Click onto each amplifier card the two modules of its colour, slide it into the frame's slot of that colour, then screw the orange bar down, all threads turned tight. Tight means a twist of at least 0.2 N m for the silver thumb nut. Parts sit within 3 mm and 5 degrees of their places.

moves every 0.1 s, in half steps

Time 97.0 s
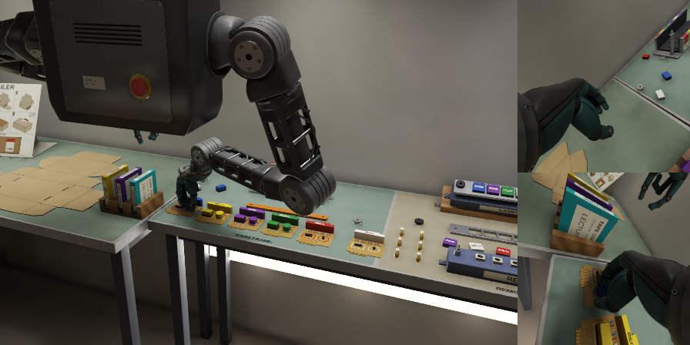C522 R445652571500600500440500580031t515523624i525567626m507569625r490542557e526601490 L406616621500600500443501418033t515477624i524429625m506429625r490460566e313535567

R503442501t500496500i499509499m500506500r500497506 L547514492503474501500
R505434501500502500500i499502500m500501500r500498506 L545516493502472499500e535540537
R518418503500514500500t500501500r500499505 L547516492502472499500
R532404506500530500500 L545516493503472501500
R552402508500540500500e504496495 L544518492503472501500
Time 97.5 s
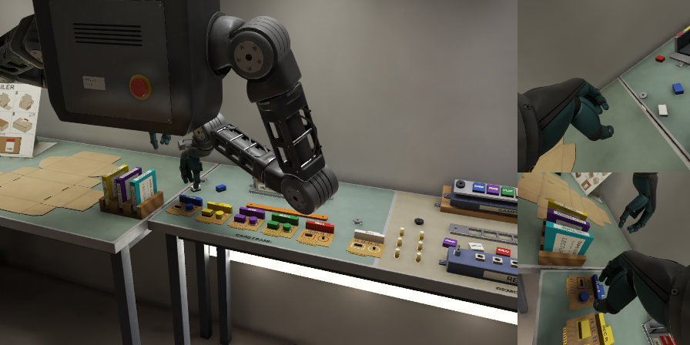C522 R450632572500600500451500587037t515521624i524572625m507573625r490540565e527601491 L418620620500600502464502407033t515477624i524429625m506429625r490460566e322546576

R567410513500542500500e508496498 L543518490502474499500
R584422522499544498500r500500501e512494500 L544518492502474499500
R591434526499544498500 L545518493503474501500
R596448530499544498500 L544520492503474501500
R601460535500544500500 L544522492503472501500
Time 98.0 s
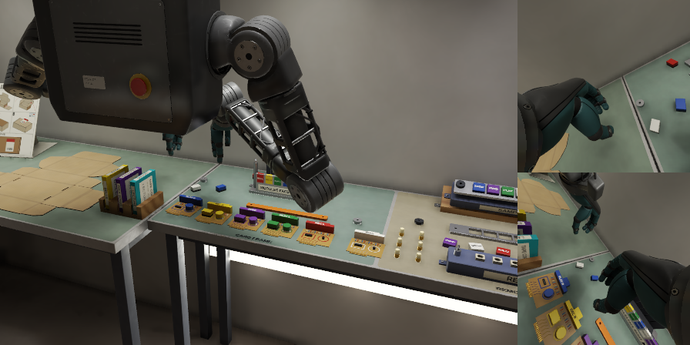C522 R472615578500600500487500599037t515521624i524572625m507573625r490540566e530600490 L428625618499600504486504401033t515477624i524429625m506429625r490460566e335559583

R604470540500544500500 L544520492502472499500
R606476543500544500500 L544520492502474499500
R606486548501544497500 L542520493501474502500
R603494550501544497500 L542520493501474502500
R602502552499544498500 L544520492503472501500
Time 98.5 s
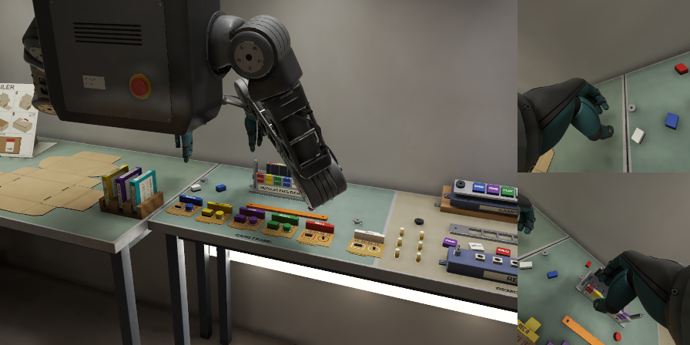C522 R498610590500600500525500597037t515521624i524572625m507573625r490540566e532598493 L439630616498600505510505401033t515477624i524429625m506429625r490460566e351571585

R602508555500544500500 L542522493503472501500
R599516559500544500500 L543522490502474499500
R596522561502544499500 L542522493502474499500
R592528563502544499500e497492542 L542522493503474501500e569526498
R590536562501544497500 L542522493503474501500
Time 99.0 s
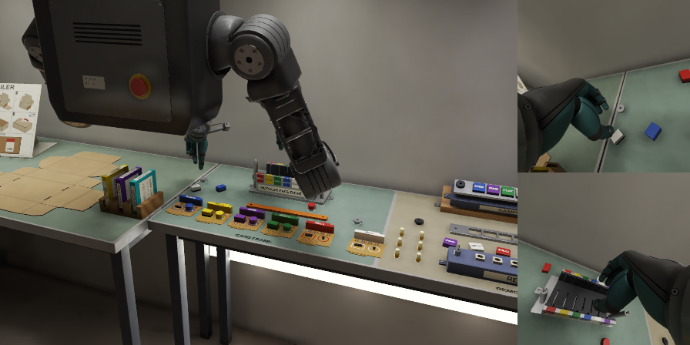C522 R522616605500600499560501580037t515521624i524572625m507573625r490540566e531597501 L450636614496600507533507406033t515477624i524429625m506429625r490460566e368580585

R586544565499544498500 L542522493502474499500
R579552564500542500500 L541524491502474499500
R571562562502542499500 L540526492501472502500
R566572558502544499500e480482559 L541526494501472502500
R554586554502544499500e495470564 L541526494502474499500
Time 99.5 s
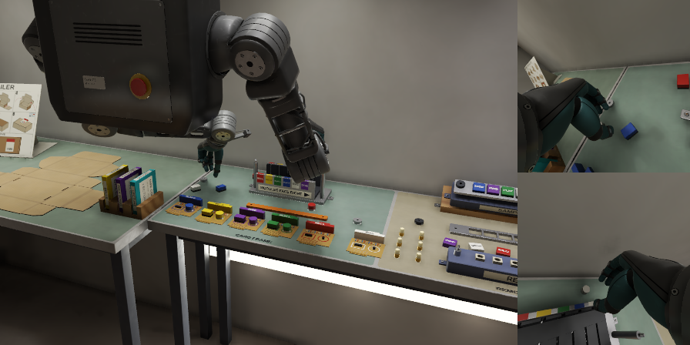C522 R541631620500600499585501552037t515521624i524572625m507573625r490540566e527594515 L460642612494600507554509416033t515477624i524429625m506429625r490460566e386585581

R543592547502542499500e505462565 L536526494502476499500
R528584530501534497500e496470551 L529526494502482499500
R513568513501524497500e484484535 L520522495503488501500
R502542503500512500500 L508514498
L502506499500498500500
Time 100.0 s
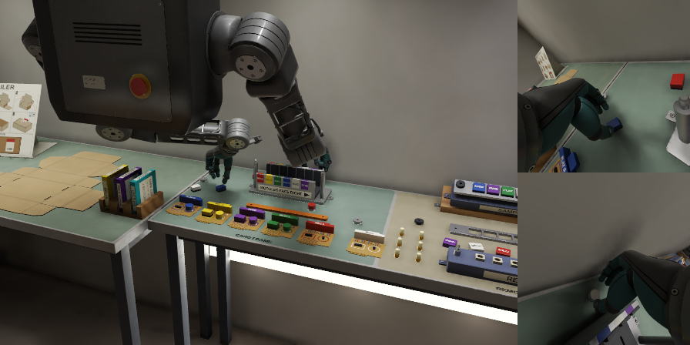C522 R546647626500600499595500532037t515521624i524572625m507573625r490540566e525588527 L466647611493599508563510423033t515477624i524429625m506429625r490460566e397587576

hold
hold
hold
L500520500t500496500i500505500m500504500
L500538500
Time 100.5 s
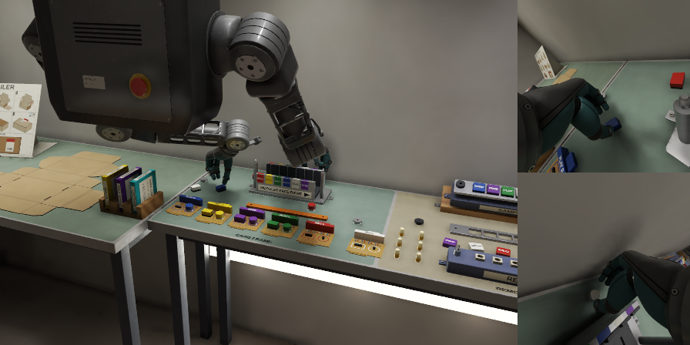C522 R546647626500600499595500532037t515521624i524572625m507573625r490540566e525588527 L466649611494600507564510424029t515475624i524432626m506431625r490460566e397587576

L502540499i500505500m500505500
L502526499t500497500i500505500m500505500
L503512501t500497500i500505500m500505500
L500504500t500497500i500506500m500505500
Lt500497500i500506500m500505500
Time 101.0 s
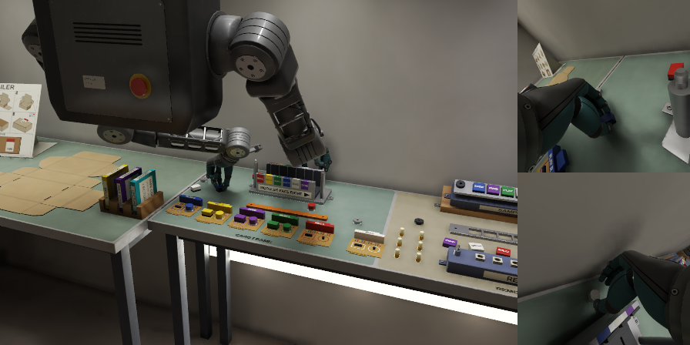C522 R547647626500600499595500532037t515521624i524572625m507573625r490540566e525588527 L466654611494600507564510423017t515472624i524439626m506439625r490460566e398589574

Lt500501500i500506500m500505500
Lt500497499i500502499m500501499
Lt501488497i499504498m500503498r500499498
Lt502480494i498507497m500506497r500500497
Lt502479494i498509497m500508497r500500497
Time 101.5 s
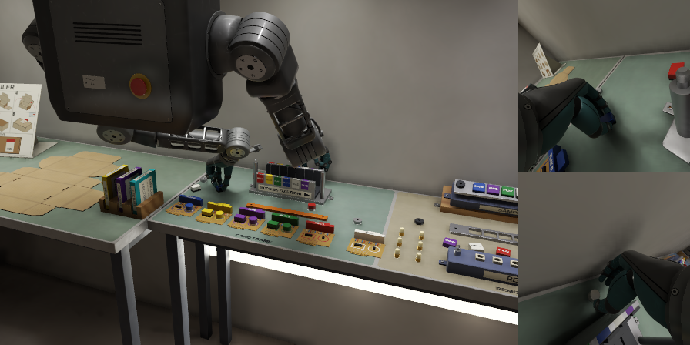C522 R547647626500600499595500532037t515521624i524572625m507573625r490540566e525588527 L466654611494600507564510423014t515470624i524441626m506440625r490460564e398589574

Li498511496m500509496r500500497
L500498500r500500497
L500494500r500500497
L498488497500502500500m499509496r500500497
L492480491500506500500
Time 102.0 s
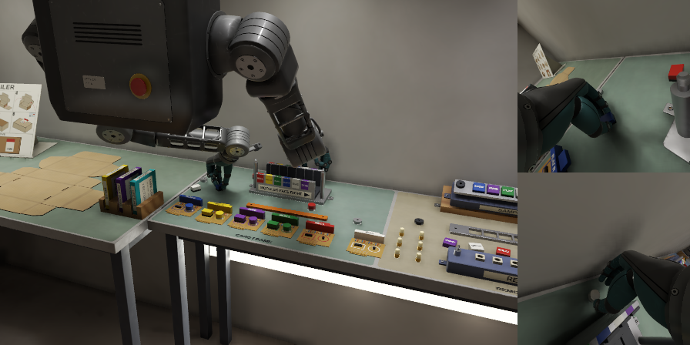C522 R547647626500600499595500532037t515521624i524572625m507573625r490540566e525588527 L466652611494600508563510423014t515470624i524441626m507440625r490460559e397589575

L481476481500516500500r500499498e460496515
L470474467501528502500e437496520
L462476457501538502500e424494518
L459478452500542500500r500499499e420492514
L459482452502542499500
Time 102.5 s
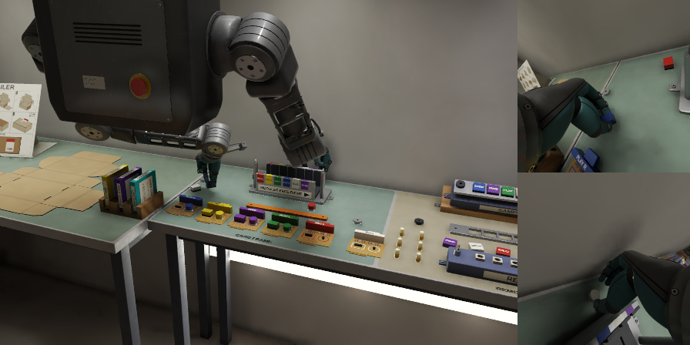C522 R546647626500600499595500532037t515521624i524572625m507573625r490540566e525588527 L458646601496599510539510408014t515470624i524441626m507440625r490458557e382587578

L459486452502540499500
L459488452501540502500r500499499
L459490452501540502500
L459492452500542500500e431474509
L459496452500542500500e432470508
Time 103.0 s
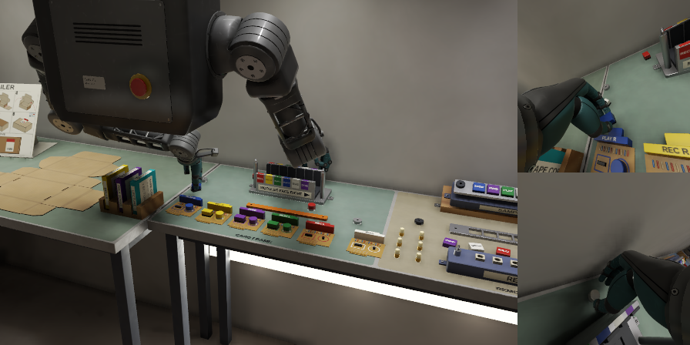C522 R547647626500600499595500532037t515521624i524572625m507573625r490540566e525588527 L448644589500599511504511401014t515470624i524441626m507440625r490457556e364583580

L459498452502542499500e435468505
L459502452502540499500
L459508452500540500500
L460516454501540502500
L467524461501538502500
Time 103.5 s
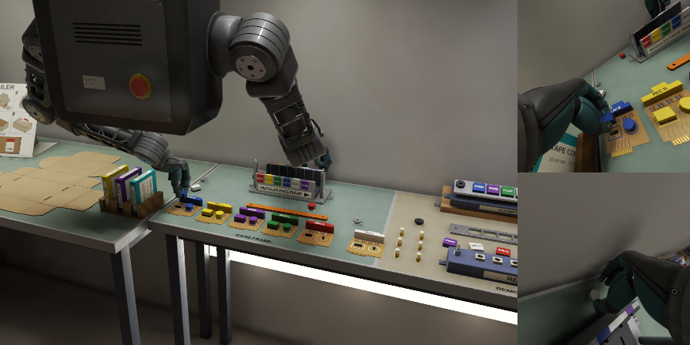C522 R546647626500600499595500532037t515521624i524572625m507573625r490540566e525588527 L438645578504599512469512406014t515470624i524441626m507440625r490457556e348575580

L480530475500534500500
R500500500 L491524489500524500500
L496512498
hold
hold
hold
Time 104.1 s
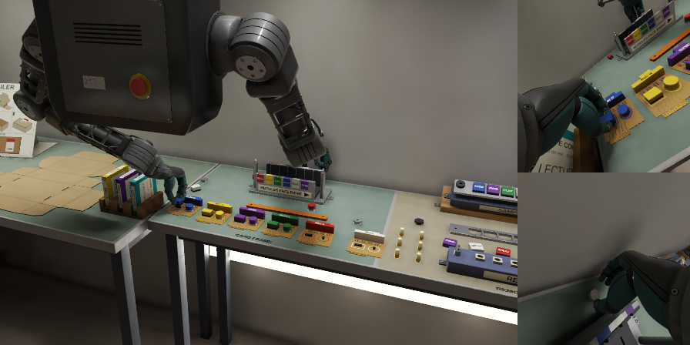C522 R546647626500600499595500532037t515521624i524572625m507573625r490540566e525588527 L435649575505599511457512411014t515470624i524441626m507440625r490457556e343573579

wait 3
L501500502
Lt503481494
hold
hold
R499520503502500499500t500504500i500495500m500496500 L502504503500496500500e508500505
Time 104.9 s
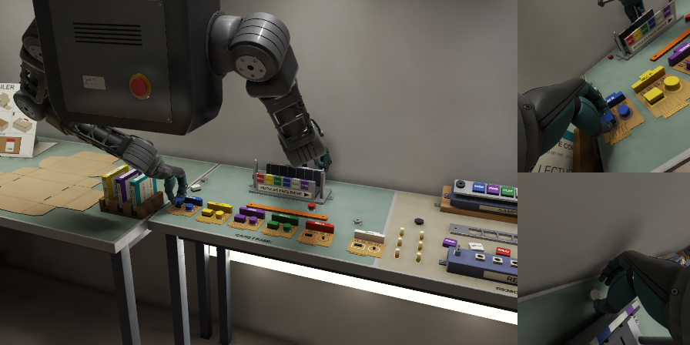C522 R546647626500600499595500532037t515521624i524572625m507573625r490540566e525588527 L436649575505599511457512411014t516470624i524441626m507441625r490457556e343573579

R499538503 L501508506500494500500
R498540501t500504500i500495500m500496500 L502512511
R498526501t500503500i500495500m500496500 L500514512
Rt500503500i500495500m500496500 L500512512
Rt500503500i500495500m500496500 L501508509
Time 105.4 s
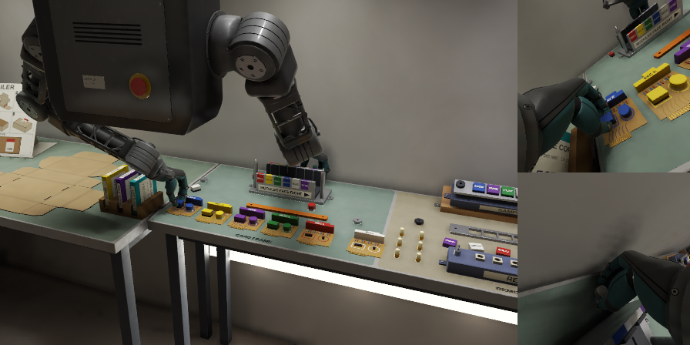C522 R546654626501600500595500532024t515526624i524564625m507566625r490540566e523588528 L436652578505599511459512410014t516470624i524441626m507441625r490457556e344573580

R502500499t500504500i500495500m500496500 L499508505
Ri500495500m500496500
Rt500499500i500499500m500495500
Rt500504499i499498499m500499499
Rt501512497i499495498m499497498r500501498
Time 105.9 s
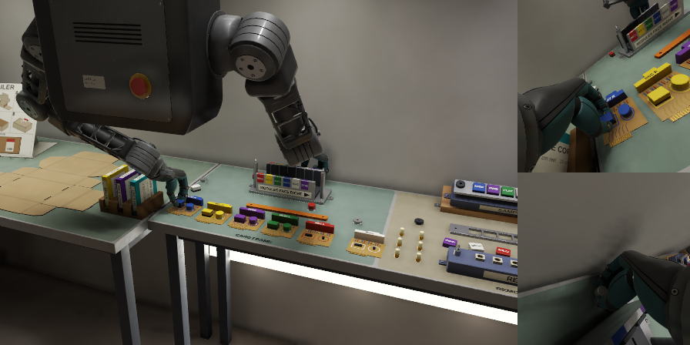C522 R546654626501600500595499532019t515527624i524560626m507561625r490540566e523588528 L436652578505599511459512410014t516470624i524441625m507441625r490457556e344573580

Rt501516496i499493498m499496498r500500497
Rm500495498r500500497
Ri498492498m500494498r500500497 Lt503472489i497514494m499513494
Rt502514496i498492497m500493497r500500497 L498506501t504468486i497516493m499514493
Rt502515496r500500497 L497510499t504467486i497517493m498515493
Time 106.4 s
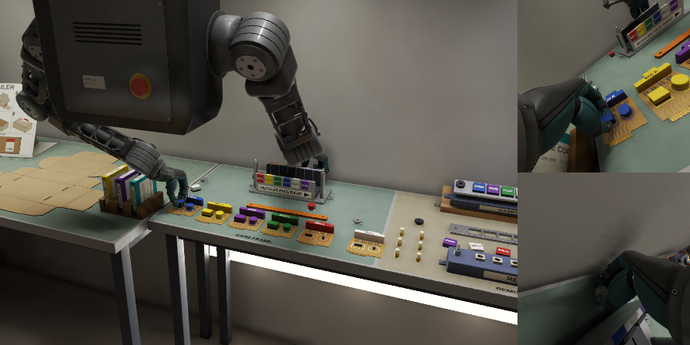C522 R546654626501600500595499532016t515529624i524559626m506562625r490540561e523588528 L436652578505599511459512410013t516469624i523442625m507441625r490457556e344573580

Rr500500497 L497512499m498515493
Rr500501497 L495516499
Rt502516495i498492497 L492522498498500501500
Ri498491497r500501498 L488528496497500502500
Rt502517495m500493497r500501498 L487534494493500504500
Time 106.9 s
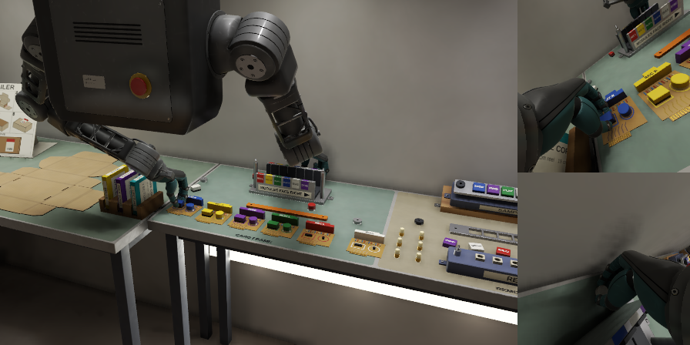C522 R546654626501600500595499532016t515530624i524559625m506562625r490541557e523588528 L436653578506599511459512410012t516469624i523441625m506441624r490457556e344573579

L487536494
Rt502517495m500492497r500501499 L484534493
hold
R499500498
hold
L487526494t502476491i498514495m500512495
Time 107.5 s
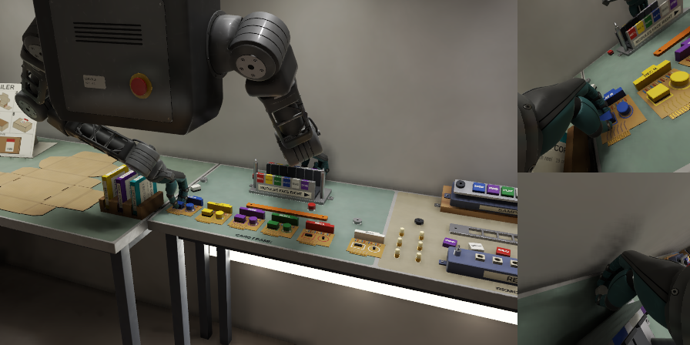C522 R547654626501600500595499532016t515530624i524559625m507562625r490543556e523588528 L436654578506599509459511410012t516468624i523441625m506441625r490457556e344573579

R498496497 L493516497t500492498i499505499m500504499
R498490497 L499506498t500501500i500499500m500499500
R500470496 L500502500t500503500i499497500m499497500e510500508
R503448493500498500500 L499498498t500505500i500496500m499495500
R505420485500488500500 L499480498t499510500i500489499m500489500r500502504
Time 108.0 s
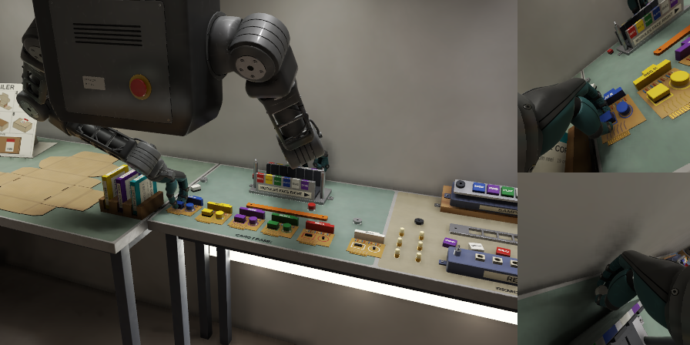C522 R546649625501600500595499532016t515530624i524559625m507562625r490543556e525589526 L436654578504600509459510409019t516472624i523436626m505438625r490457556e345573580

R507404473500476500500 L499462498t499506501i500489499m501488500r500501505
R511400456500466500500t502518495i498490497e563506434 L501462502i500494499m501492500r500501505
R515406444500460500500t502519494m499491497 L501476506500498500500i500500501m500499500r500501506
R518414430498458501500 L507484515500490500500i500502500m500502500
R522424421498458501500m499491496 L506486522500482500500i500502500r500501503
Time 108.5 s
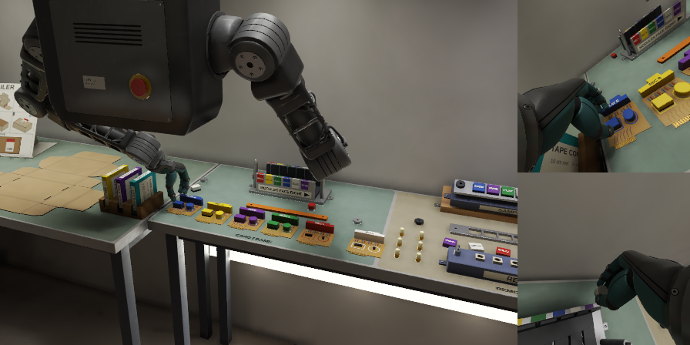C522 R549625614501600500582499557016t515530624i523559626m506562625r490543556e540590510 L436647579504600508461509408034t515478625i524428626m506428625r490459564e343571581

R524436413498458501500 L508488525500476500500
R524444405500458500500 L508490528500474500500r500500501
R526454400500458500500e569460383 L509492527500474500500e526510508
R526462397498458501500 L509494527500474500500
R528470396498458501500 L509494530501474502500
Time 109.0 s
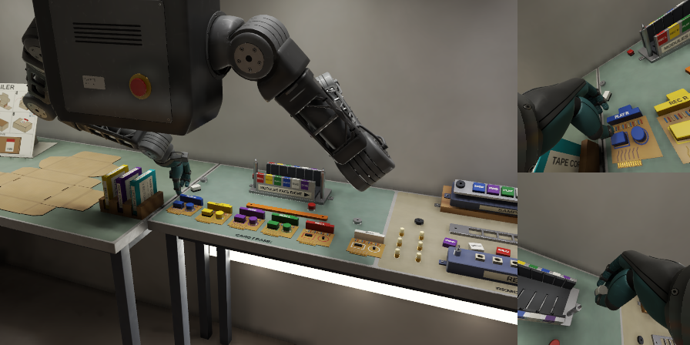C522 R555612590501600500556500583015t515530624i523559626m506561625r490543556e556582482 L438644586502600509482509402033t515478625i524429625m506429625r490460566e348573582

R527478394498458501500 L509496530501476502500
R526488400500462500500 L507496526500478500500
R522492409498464501500e515428390 L507498524500478500500
R520498410499464503500e475472398 L508498525500478500500
R524506401499462503500e447500394 L508498528500476500500
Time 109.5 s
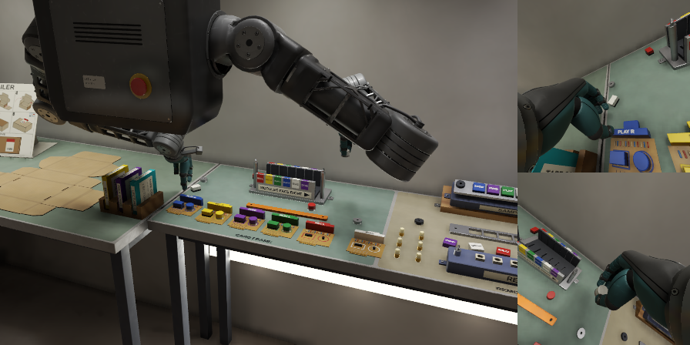C522 R561608566500600500525500597015t515530624i523559626m506561625r490543556e562565452 L440643593500600509502509400033t515478625i524429625m506429625r490460566e354576582

R528516392500460500500e439496397 L506500529500476500500
R529522391499458498500e443484406 L508500528500476500500
R531528394499458498500 L512500530500474500500
R529538398499458498500 L510500531501474502500
R527550402497458499500e446506453 L509500530501474502500
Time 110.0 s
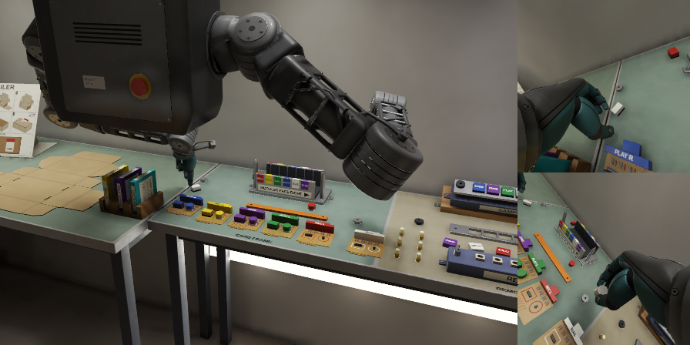C522 R568614539500600500490500599015t515530624i523559626m506561625r490543556e547563430 L442643600498600509524509403033t515478625i524429625m506429625r490460566e361580582

R523560407497458499500e446520470 L508502528500476500500
R522572416498458501500e462518483 L509504530500476500500
R519582427500458500500 L509506530500474500500
R517592440500458500500 L511508529500474500500
R514600454499456498500 L509510527500474500500e533508501
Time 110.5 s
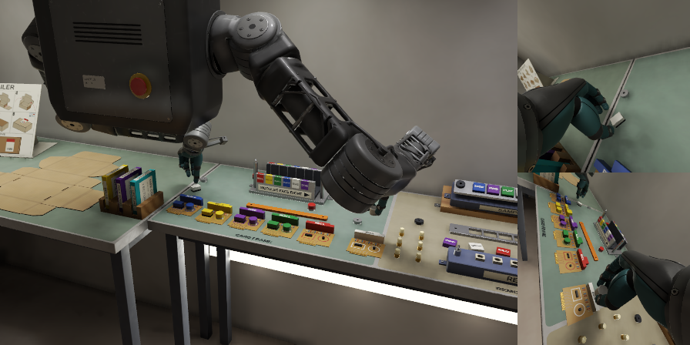C522 R573632519500600500455500590015t515530624i523559626m506561625r490543556e539567426 L444644608496600508544509411033t515478625i524429625m506429625r490460566e369582582

R508596471499462498500 L506512525500478500500
R505580485499472498500 L504514518502484499500
R501552495500484500500 L502512508500490500500
R501524497
L500500500500498500500
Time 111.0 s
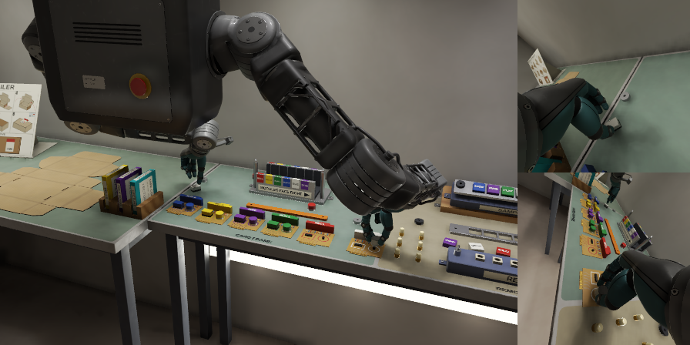C522 R574649515500600500438500578015t515530624i523559626m506561625r490543556e543570431 L445647611495600508556509417033t515478625i524429625m506429625r490460566e374584582

R500500500499500498500t501519494m500492497 L500500500
hold
hold
R498506501 L499520498t500494500i500505500m500504500
R498512504 L499538498501500502500
